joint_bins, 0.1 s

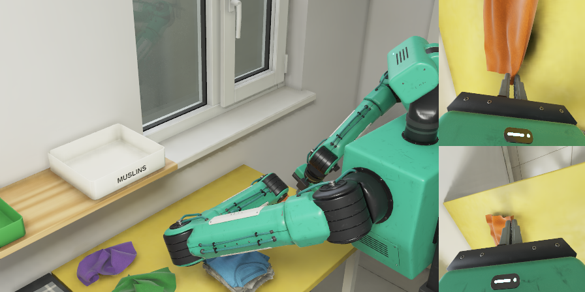R joints 90 39 -125 120 42 -62 10, 526 -171 819, 42 0 -91, -91 0 -42, 2. L joints 61 30 -90 114 36 -85 -4, 524 67 819, 42 0 -91, -91 0 -42, 9. Torso joints 650. Base. Camera -458 1077 1907, 65 -58 -49, -67 -75 0

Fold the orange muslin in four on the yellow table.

126 129 128 129 123 127 131 7 126 129 127 130 124 128 130 12 128 128 128 128
